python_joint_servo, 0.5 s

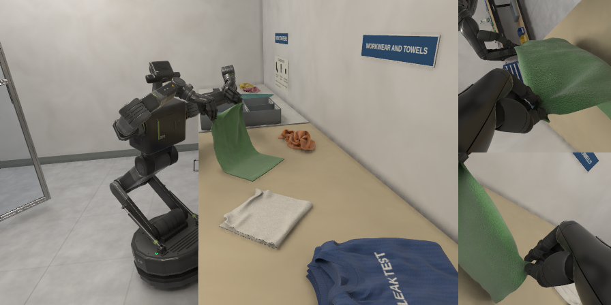R joints 126 23 -74 124 69 -88 79, 418 38 1070, 30 13 -95, 86 38 33, 0, tips 16 40 124, 22 53 127, 3 49 125, -13 47 122, -28 49 109. L joints 116 84 -59 128 114 -67 -63, 411 259 1095, 81 1 -58, 8 99 13, 0, tips 20 -43 123, 23 -58 128, 2 -47 125, -12 -47 122, -28 -49 109. Torso joints 165. Base. Camera 1379 -1018 1458, -59 71 -37, 78 62 -6
right.servo_j([2.207, 0.407, -1.290, 2.156, 1.203, -1.528, 1.386])
right.gripper.move(0.000)
right.move_thumb(0.016, 0.040, 0.124)
right.move_index(0.022, 0.053, 0.127)
right.move_middle(0.003, 0.049, 0.125)
right.move_ring(-0.013, 0.047, 0.122)
right.move_little(-0.028, 0.049, 0.109)
left.servo_j([2.023, 1.460, -1.024, 2.226, 1.989, -1.173, -1.103])
left.gripper.move(0.000)
left.move_thumb(0.020, -0.043, 0.123)
left.move_index(0.023, -0.058, 0.128)
left.move_middle(0.002, -0.047, 0.125)
left.move_ring(-0.012, -0.047, 0.122)
left.move_little(-0.028, -0.049, 0.109)
torso.move(0.165)
base.move(0.000, 0.000, 0.000)

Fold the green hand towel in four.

right.servo_j([2.188, 0.348, -1.282, 2.280, 1.314, -1.602, 1.536])
right.move_thumb(0.020, 0.073, 0.107)
right.move_index(0.018, 0.029, 0.116)
right.move_middle(0.005, 0.040, 0.120)
left.servo_j([2.008, 1.677, -1.038, 2.423, 2.103, -1.114, -1.097])
left.move_thumb(0.019, -0.074, 0.107)
left.move_index(0.019, -0.030, 0.115)
left.move_middle(0.004, -0.039, 0.121)
